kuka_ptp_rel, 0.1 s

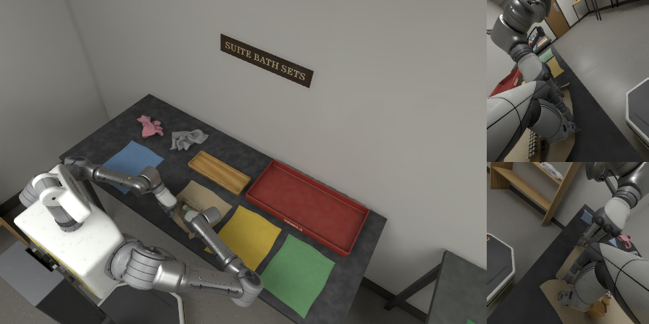R joints 31 51 -62 125 61 -53 -20, 439 -102 16, 1 1 -100, 2 100 1, 9, tips 15 32 134, 17 67 136, 7 47 80, -11 43 71. L joints 35 41 -62 124 58 -60 -15, 435 30 40, 0 -1 -100, 3 100 -1, 0, tips 17 -44 133, 20 -59 134, 7 -49 67, -11 -47 60. Torso joints 781. Base. Camera -98 -641 1433, 56 30 -77, 53 -85 6

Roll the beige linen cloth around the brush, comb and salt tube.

R: GRIP(2.5)
R: SET_thumb({thumb_x 0.4, thumb_y 1.6, thumb_z 0.0})
R: SET_index({index_x 0.4, index_y -1.1, index_z 0.1})
